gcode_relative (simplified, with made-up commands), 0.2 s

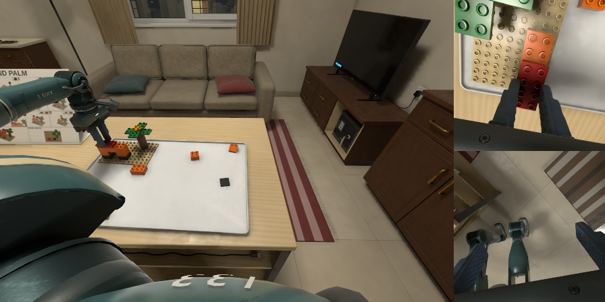R 391 -279 273, 0 0 -100, 0 -100 0, 110. L 321 689 91, 0 0 -100, -90 -44 0, 25. Base. Head 31 41. Camera 101 42 494, 65 39 -66, 51 -86 0

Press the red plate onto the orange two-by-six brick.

T2 G91 G1 X0.2 Y0.0 Z1.0 A0.0 B0.0 C0.0 S0.0
